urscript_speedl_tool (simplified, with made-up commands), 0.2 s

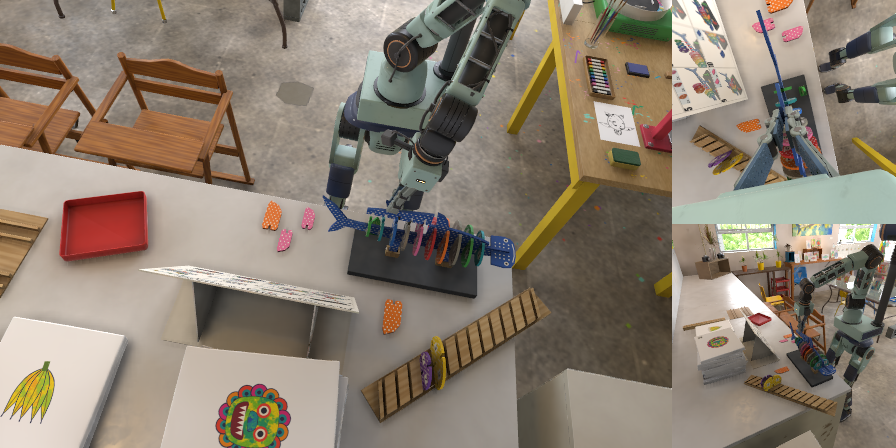R 205 861 624, -17 98 3, 17 0 98, 5. Base. Camera 1100, 7 83 55, 100 -9 0

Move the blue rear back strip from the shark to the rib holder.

speedl(in_tool([-0.027, -0.100, -0.068, 0.07, -0.01, -0.29]), a=5)
rq_move(255)
set_base([0.000, 0.000, 0.00])
